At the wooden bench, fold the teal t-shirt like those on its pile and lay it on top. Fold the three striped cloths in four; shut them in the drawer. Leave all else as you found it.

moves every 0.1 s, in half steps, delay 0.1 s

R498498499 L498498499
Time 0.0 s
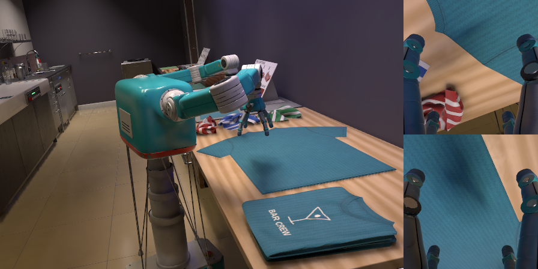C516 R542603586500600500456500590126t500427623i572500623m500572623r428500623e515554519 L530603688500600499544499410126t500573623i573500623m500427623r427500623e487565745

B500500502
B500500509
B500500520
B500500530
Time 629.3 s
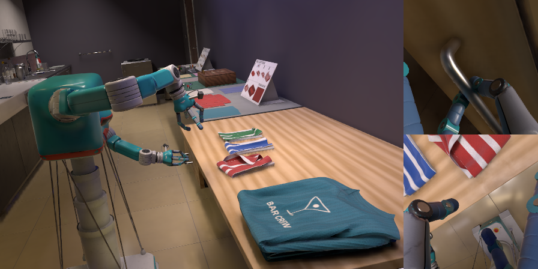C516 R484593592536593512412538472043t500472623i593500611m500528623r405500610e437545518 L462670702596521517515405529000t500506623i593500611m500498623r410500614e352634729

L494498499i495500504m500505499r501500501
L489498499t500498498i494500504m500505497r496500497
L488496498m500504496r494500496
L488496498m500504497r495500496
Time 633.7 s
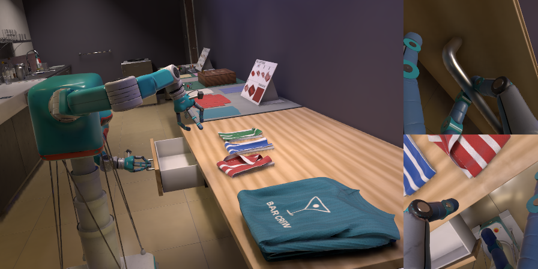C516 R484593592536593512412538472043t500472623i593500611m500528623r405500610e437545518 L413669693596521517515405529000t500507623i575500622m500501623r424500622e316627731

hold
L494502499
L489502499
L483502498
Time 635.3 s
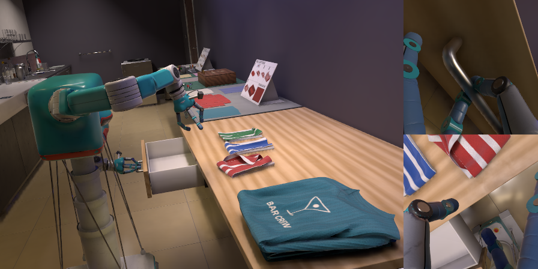C516 R484593592536593512412538472043t500472623i593500611m500528623r405500610e437545518 L400669690596521517515405529000t500507623i575500622m500501623r424500622e309623731

hold
hold
hold
L493502501
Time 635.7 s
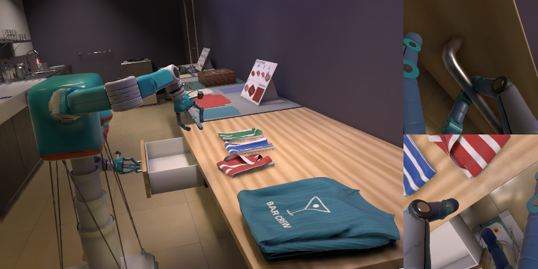C516 R484593592536593512412538472043t500472623i593500611m500528623r405500610e437545518 L399669690596521517515405529000t500507623i575500622m500501623r424500622e308623731

L489502499
L485502499
L485502499
L483502498
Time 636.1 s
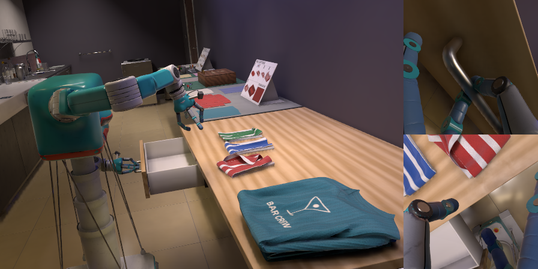C516 R484593592536593512412538472043t500472623i593500611m500528623r405500610e437545518 L398669690596521517515405529000t500507623i575500622m500501623r424500622e307622731

L483502498
L483502498
L482502500
L480502499
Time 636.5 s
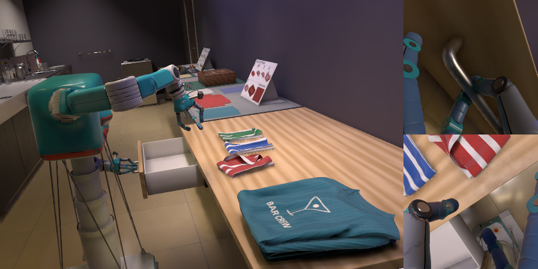C516 R484593592536593512412538472043t500472623i593500611m500528623r405500610e437545518 L395669690596521517515405529000t500507623i575500622m500501623r424500622e306622731

L481502497e499498502
L481502497
L482502500
L482502500
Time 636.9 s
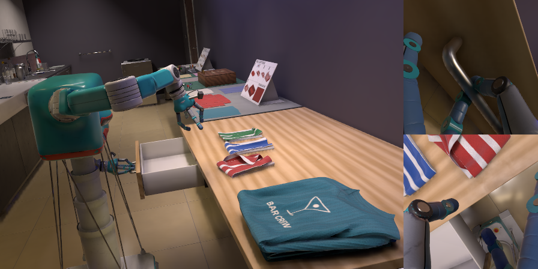C516 R484593592536593512412538472043t500472623i593500611m500528623r405500610e437545518 L392669689596521517515405529000t500507623i575500622m500501623r424500622e305621731

L485502499
L489502499
L491502500
hold
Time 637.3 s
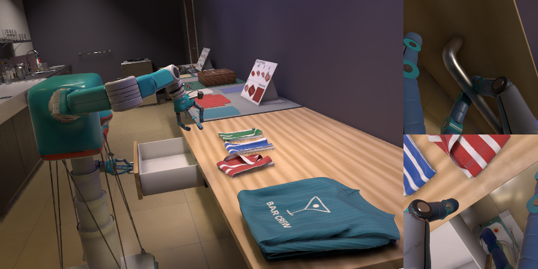C516 R484593592536593512412538472043t500472623i593500611m500528623r405500610e437545518 L390669689596521517515405529000t500507623i575500622m500501623r424500622e304620731

hold
hold
hold
L499502502 B498500500
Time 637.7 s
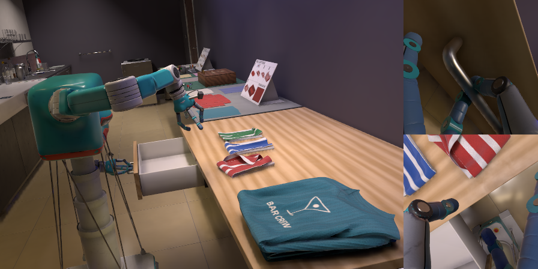C516 R484593592536593512412538472043t500472623i593500611m500528623r405500610e437545518 L390669689596521517515405529000t500507623i575500622m500501623r424500622e304620731

L505502503 B495500500
L512502504 B493500500
L516502504 B490500500
L522502505 B488500500
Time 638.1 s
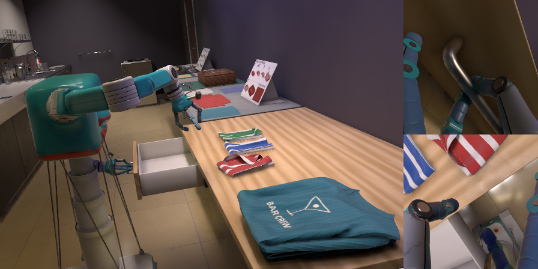C516 R482593591536593512412538472043t500472623i593500611m500528623r405500610e435545518 L389669689596521517515405529000t500507623i575500622m500501623r424500622e303621731

L522502505 B487500500
L522500505 B486500500
L523500503 B487500500
L519502503 B489500500
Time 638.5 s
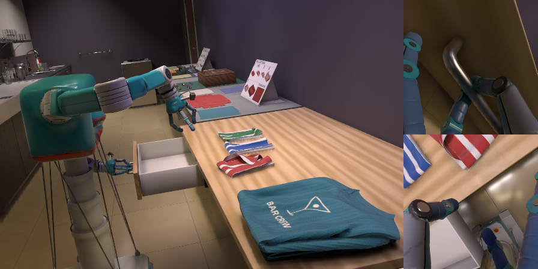C516 R476593590536593512412538472043t500472623i593500611m500528623r405500610e430545517 L389669689596521517515405529000t500507623i575500622m500501623r424500622e300622730

L514502503 B491500500
L508500502 B494500500
Lt500476482i495500502m500532469r504500502
L500502500t500482488i494500502m500524480r506500502
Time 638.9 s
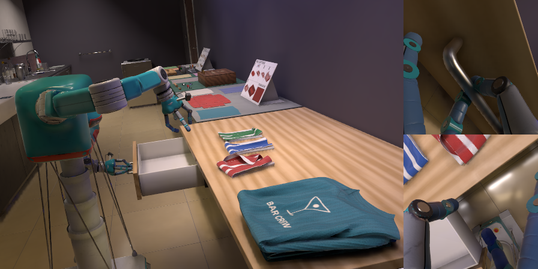C516 R473593590536593512412538472043t500472623i593500611m500528623r405500610e426545516 L389669689596521517515405529000t500507623i575500622m500501623r424500622e298623729

Lt500489493i494500502m500515489r506500502
Lt500496497i494500502m500504496r505500502
Lt500498498i503500499m500501498r498500499
Lt500498498i509500496r492500496
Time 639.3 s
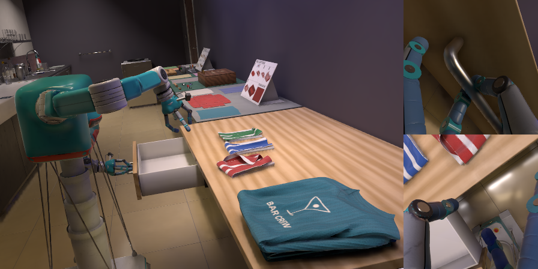C516 R473593590536593512412538472043t500472623i593500611m500528623r405500610e426545516 L389670689596521517515405529000t500508623i569500624m500500623r430500624e298623729

Li513500495m500502499r489500495
Li512500495r489500495
Lt500487492i509500495m500518488r491500495
Lt500477482i503500498m500531471r496500498
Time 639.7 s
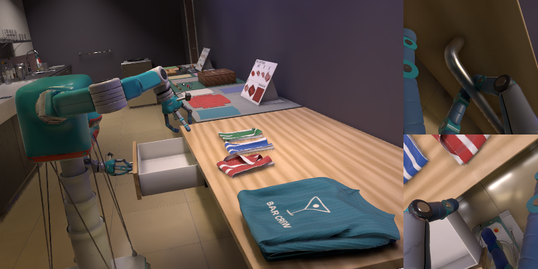C516 R473593590536593512412538472043t500472623i593500611m500528623r405500610e426545516 L389670689596521517515406529000t500509623i581500620m500498623r421500620e298623729

Lt500475479i499500500m500533465r504500502
L496498500t500482486i494500503m500525477r506500503
L492498498t500488491m500516487r506500503
L488498498t500495496i494500503m500506495r506500503
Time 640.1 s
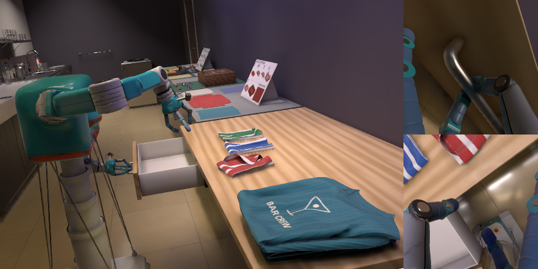C516 R473593590536593512412538472043t500472623i593500611m500528623r405500610e426545516 L389670689596521517515405529000t500508621i580500619m500501622r421500620e298623729

L486498497t500501500i494500503m500497501r506500503
L484498496i498500501r501500500
L484496496t500500499i504500498r495500497
L483496498t500487492i508500496m500516489r491500495
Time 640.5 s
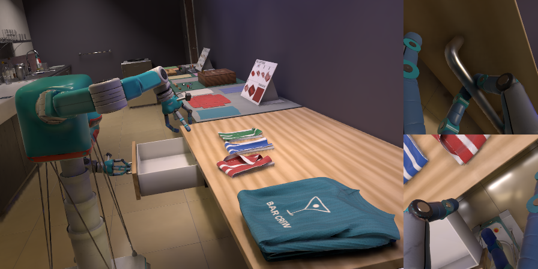C516 R473593590536593512412538472043t500472623i593500611m500528623r405500610e426545516 L387670688596521517515405529000t500512623i576500622m500498622r426500622e297623729

L483498498t500475482i506500497m500530473r493500497
L486498497t500470477i501500499m500535463r498500500
L490498497500498500500t500474480i497500501m500533466r503500502
Lt500473480i496500502r505500502
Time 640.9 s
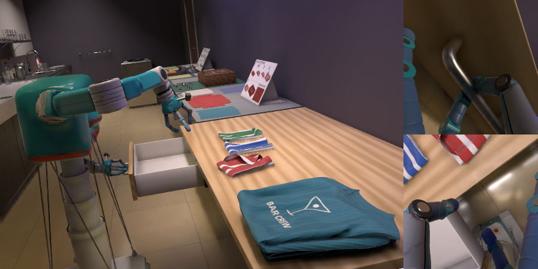C516 R473593590536593512412538472043t500472623i593500611m500528623r405500610e426545516 L384669688596521517515405529000t500507620i581500619m500502620r418500619e295622729

Lt500504501i516500489m500499500r485500489
Lt500493494i514500492m500515487r486500491
Lt500482485i507500496m500527471r493500496
Lt500477482i494500504m500530468r506500504
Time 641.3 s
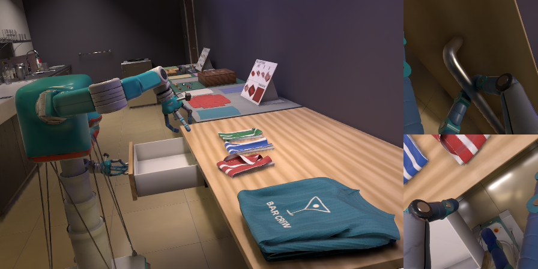C516 R473593590536593512412538472043t500472623i593500611m500528623r405500610e426545516 L384669687596521518515406529000t500510621i590500614m500501621r410500614e295622729

L496496500t500483488i495500504m500524478r505500504
L491496500t500480485i494500504m500526474r506500504
L488496498t500481488i494500504m500525478r506500503
L486498497t500479485i496500502m500528473r505500503
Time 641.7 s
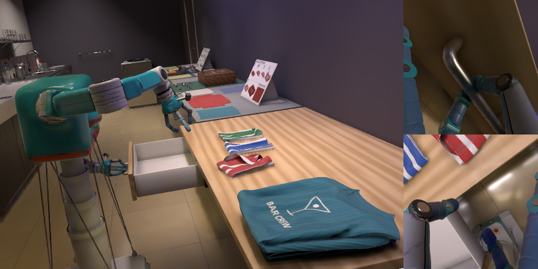C516 R473593590536593512412538472043t500472623i593500611m500528623r405500610e426545516 L383669687596521518515406529000t500509621i585500617m500502620r415500617e295622729

L483498498t500477482i497500502m500530468r505500503
L483498498t500475480i498500501m500532465r505500503
L483498498i497500501r504500502
L483496498i498500501r502500501
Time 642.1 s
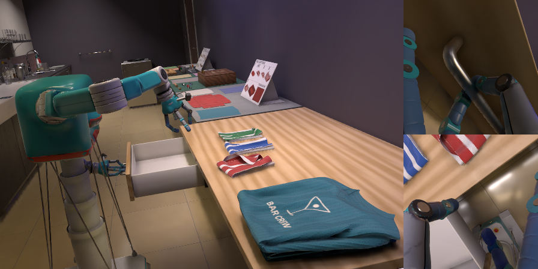C516 R473593590536593512412538472043t500472623i593500611m500528623r405500610e426545516 L381669687596521518515406529000t500509621i581500620m500502620r421500621e293621728

L486496497i498500501
Li497500501r501500500
L496498500i498500501
Li498500501
Li498500501r501500500
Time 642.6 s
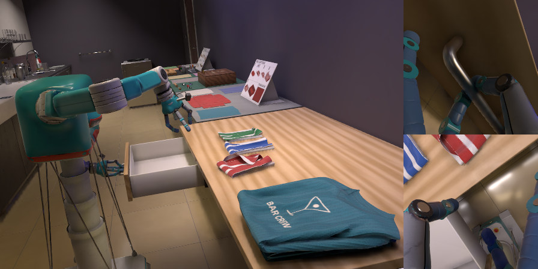C516 R473593590536593512412538472043t500472623i593500611m500528623r405500610e426545516 L379669686596521518515406529000t500509621i577500621m500502620r424500622e292620728

hold
Lt500482487i505500497m500521478r495500497
Lt500495497i512500493m500502496r489500494
Lt500507502i513500492m500486503r484500491
Lt500516502i513500491m500479503r486500491
Lt500517502i509500493m500478503r490500493
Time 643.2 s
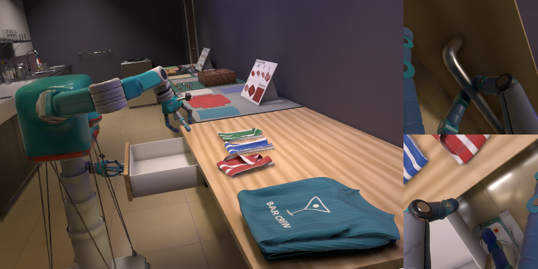C516 R473593590536593512412538472043t500472623i593500611m500528623r405500610e426545516 L379669686596521518515406529000t500510621i585500617m500499620r415500617e292620728

Lt500510501i507500495m500484502r495500496
Lt500502500m500491501
Li503500498
hold
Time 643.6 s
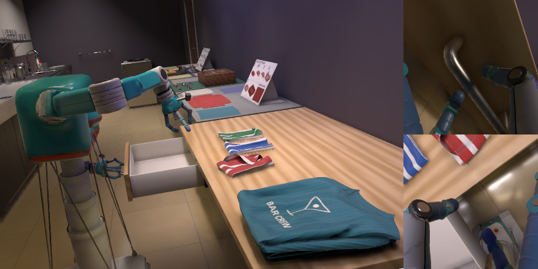C516 R473593590536593512412538472043t500472623i593500611m500528623r405500610e426545516 L378669686596521518515406529034t500525623i595500609m500478623r405500610e292620728

Lt500499500r499500499
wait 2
R503500499 L487496507
R506502497t500501500i503500497m500498500r499500499 L474494516r498500498
R510506494m500499500r498500498 L462490525
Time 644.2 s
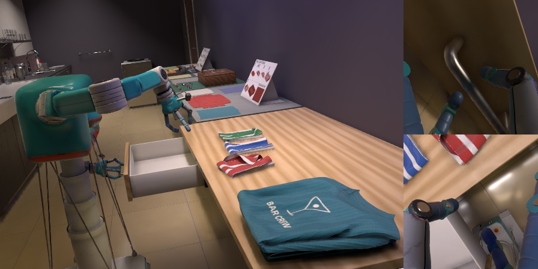C516 R473593590536593512412538472043t500472623i593500611m500528623r405500610e426545516 L378669687596521518515405529034t500524623i596500609m500477623r405500610e292620729

R513506493500498500500 L458486532
R513508493 L462480539503500499500
R514510494499498502500 L471474546505500496500m500499500
R514508494 L483462545507502495500
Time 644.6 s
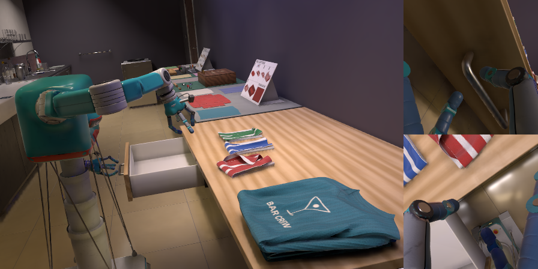C516 R476595589535593512412537471041t500473623i593500612m500527623r405500610e426546516 L369667694596521518515405528034t500524623i596500609m500477623r405500610e288613735

R512508495 L489452542510502494500
R510508494 L493446539510500494500
R510506494 L495444536510500494500t500501500
R512506495500498500500 L497442532510502494500
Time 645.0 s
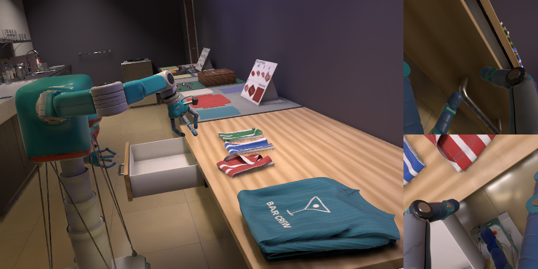C516 R479597587535593512412536470041t500473623i593500612m500527623r405500610e426548516 L366657703597516518512403522035t500524623i596500609m500476623r405500610e285604743

R512508495m500499500 L497442532510502494500
R513510493 L504444531509500496500e508462536
R514512491499500502500 L514446533509500496500e513464536
R515514492499498502500 L526450532508502497500
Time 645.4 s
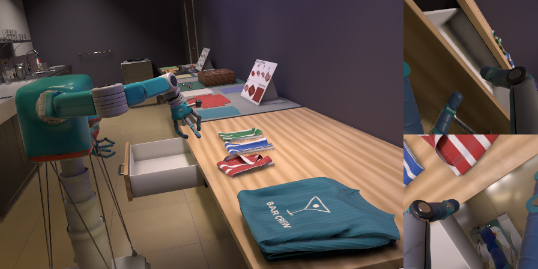C516 R481599586534593512412536470041t500473623i593500612m500527623r405500610e427549516 L366645710598511518508401515036t500525623i596500609m500476623r405500610e285595751

R514512494t500501500 L534454529508500497500
R512512495 L542458527506500497500
R512512495 L545462526505500498500
R513514493500498500500 L551466523507502499500
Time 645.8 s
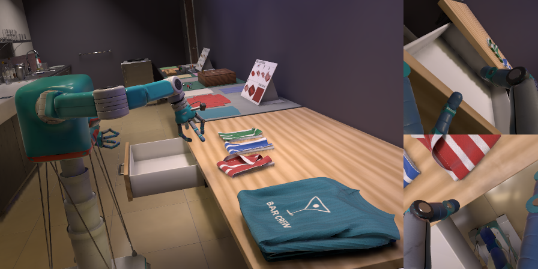C516 R484602585533594512412535469040t500473623i593500612m500527623r405500610e427551517 L372636716598509518507401510036t500525623i596500609m500476623r405500610e289589757

R513514493 L557472516506502501500
R513514493 L559478513503500506500
R512514495 L560484511502500510500
R512512495499498502500 L563488509501500512500
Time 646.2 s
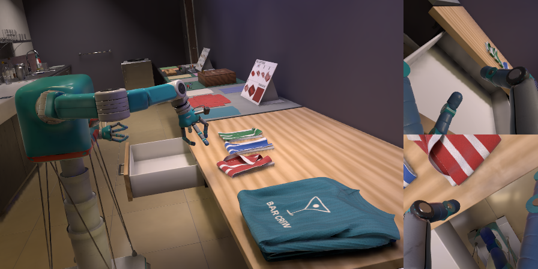C516 R487606584533594512412535468039t500474623i593500612m500526623r405500610e428553517 L386630722598510518509401505036t500525623i596500609m500476623r405500610e294588762

R509512496 L563488509499500511500e546514520
R509512496 L563490509499502511500
R509512496t500501500m500498500r499500499 L562492508500502513500
R507512495m500499500r498500498 L562492508500500513500
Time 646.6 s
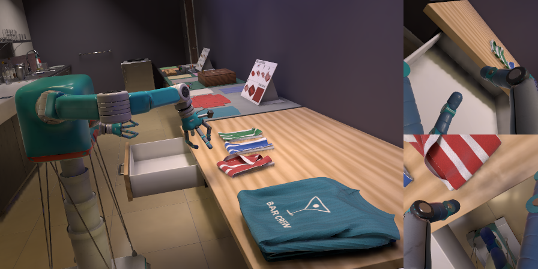C516 R490609583532594512412534467039t500474623i593500612m500526623r405500610e428554518 L400628724597518517517402505036t500525623i596500609m500476623r405500610e304591765

R507512495 L563490509501500512500
R509510496500498500500 L563492509499500511500
R509510496 L563492509498500512500
R509512496 L562490508499500515500
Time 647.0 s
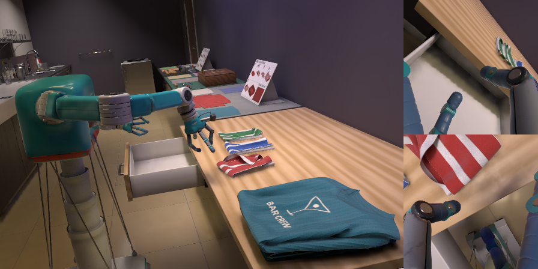C516 R492613582532594512412534466037t500475623i593500612m500525623r406500610e429556519 L414627726595526517526404506036t500525623i596500609m500476623r405500610e316594769

R509514496 L562488508501500516500
R509514496 L557486508498500521500
R509512496499498502500 L554486506496500525500
R507512495 L551486502495500527500
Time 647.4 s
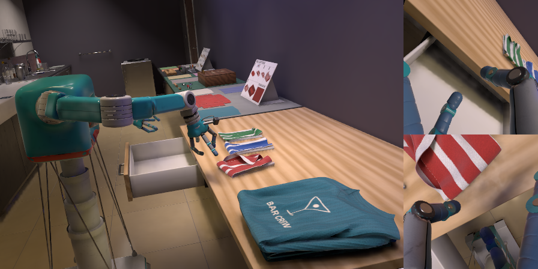C516 R494616581532594512412534466037t500475623i593500612m500525623r406500610e429558519 L428625728591539517538408507036t500525623i596500609m500476623r405500610e331593772

R507512495 L551484502494500528500
R507512495 L550484499496500529500
R509512496 L548482498497500528500
R509514496 L548482496495500527500
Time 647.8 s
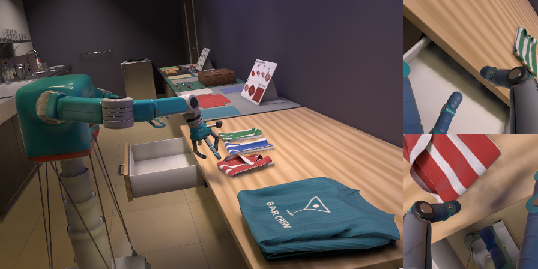C516 R496619580531594512412533465037t500475623i593500612m500525623r406500610e430560520 L439623728581557515556418510036t500525623i596500609m500476623r405500610e347587774

R507514495500498500500 L548482496495500527500
R507512495 L546480495494500528500
R506512497 L544480494494500528500
R506510497 L540482494496500525500
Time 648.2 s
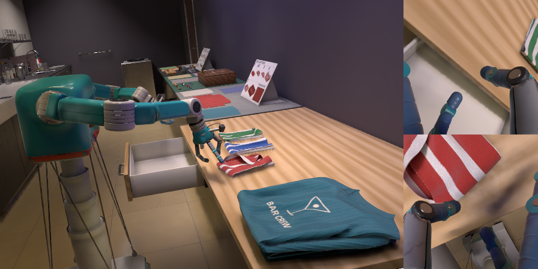C516 R498623579530594513413533464037t500475623i593500612m500525623r406500610e430562521 L450620727567573513572432513036t500525623i596500609m500476623r405500610e362582772

R505510496 L533484493496502520500
R504506497 L525486495496500516500
R501504498 L515488497499500511500
L505492498499500506500
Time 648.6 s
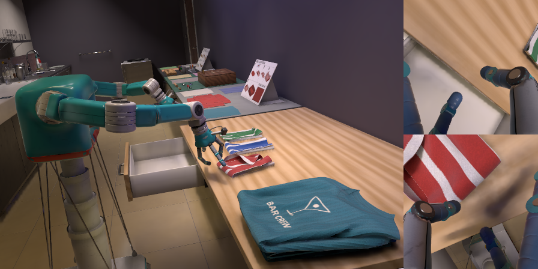C516 R500625578530594513413533464037t500475623i593500612m500525623r406500610e431563522 L457617726554583510582445515036t500525623i596500609m500476623r405500610e373580768

R498498499
hold
hold
hold
hold
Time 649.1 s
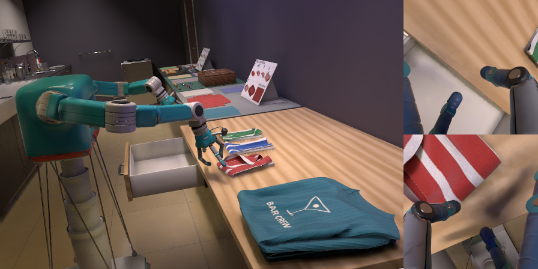C516 R500626578530594513413533464037t500475623i593500612m500525623r406500610e431563522 L458616726552585509584447516036t500525623i596500609m500476623r405500610e375579767

R497496501
hold
R498496499
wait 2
R502498501
R507498504
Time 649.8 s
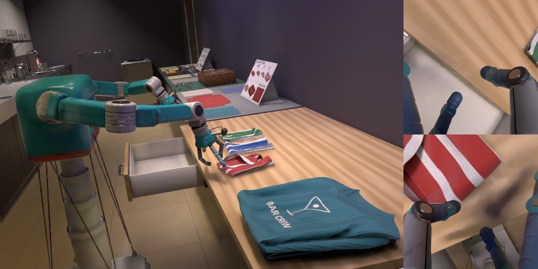C516 R500626578530594513413533464037t500475623i593500612m500525623r406500610e431563522 L458616726552585509583447516036t500525623i596500609m500476623r405500610e375579767

R512500507500498500500
R515502506
R517504507
R517506507
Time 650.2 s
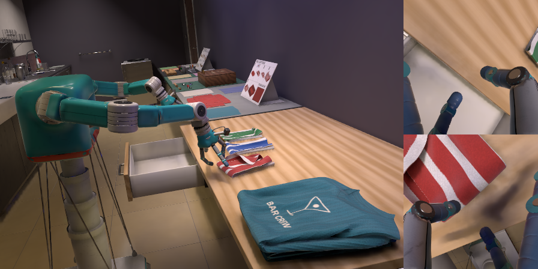C516 R503626579530595513413533464037t500475623i593500612m500525623r406500610e432564525 L458616726552585509583447516036t500525623i596500609m500476623r405500610e375579767

R517508507
R516510504500498500500
R513512505
R510516503
